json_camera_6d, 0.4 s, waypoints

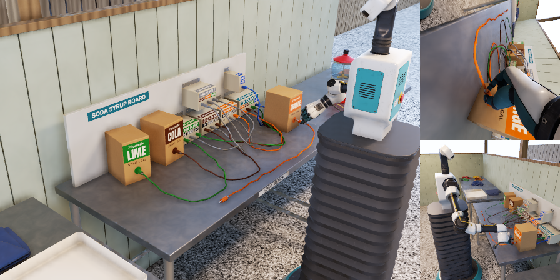R 490 -96 2452, -53 47 71, -64 33 -69, 3, tips 15 35 124, 16 60 125, 7 45 63, -10 43 56, -22 42 51. Base. Camera 1053, 1 -90 -44
{"arm": {"position": [0.490, -0.096, 2.452], "rotation": [0.563, 0.817, -0.127, -0.638, 0.332, -0.695], "gripper": 0.003, "thumb": [0.015, 0.035, 0.124], "index": [0.016, 0.060, 0.125], "middle": [0.007, 0.045, 0.063], "ring": [-0.010, 0.043, 0.056], "little": [-0.022, 0.042, 0.051]}, "base": [0.000, 0.000, 0.000]}

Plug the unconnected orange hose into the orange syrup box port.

{"arm": {"position": [0.484, -0.099, 2.455], "rotation": [0.594, 0.792, -0.141, -0.625, 0.343, -0.701], "gripper": 0.000, "thumb": [0.016, 0.047, 0.121], "index": [0.018, 0.048, 0.121], "middle": [0.007, 0.045, 0.063], "ring": [-0.010, 0.043, 0.056], "little": [-0.021, 0.041, 0.051]}, "base": [0.000, 0.000, 0.001]}
